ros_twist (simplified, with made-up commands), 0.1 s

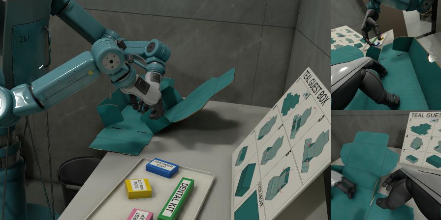R 542 -126 94, -18 59 -79, 97 -2 -23, 35, tips 15 22 125, 21 72 126, 4 72 125. L 499 46 18, -23 -13 -96, -41 91 -2, 67, tips 16 -4 124, 21 -87 126, 5 -84 123. Camera 746 -1101 456, -14 93 -34, 98 17 7

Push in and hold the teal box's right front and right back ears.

right_twist: {linear: {x: -0.008, y: 0.044, z: 0.044}, angular: {x: 0.63, y: -0.11, z: -0.12}}
right_gripper: {position: 0.043}
right_thumb: {thumb_x: 0.000, thumb_y: -0.056, thumb_z: 0.000}
right_index: {index_x: 0.000, index_y: 0.056, index_z: 0.000}
right_middle: {middle_x: 0.000, middle_y: 0.056, middle_z: 0.000}
left_twist: {linear: {x: 0.000, y: 0.000, z: 0.000}, angular: {x: 0.00, y: 0.00, z: 0.00}}
left_gripper: {position: 0.067}
left_thumb: {thumb_x: 0.000, thumb_y: 0.000, thumb_z: 0.000}
left_index: {index_x: 0.000, index_y: 0.000, index_z: 0.000}
left_middle: {middle_x: 0.000, middle_y: 0.000, middle_z: 0.000}
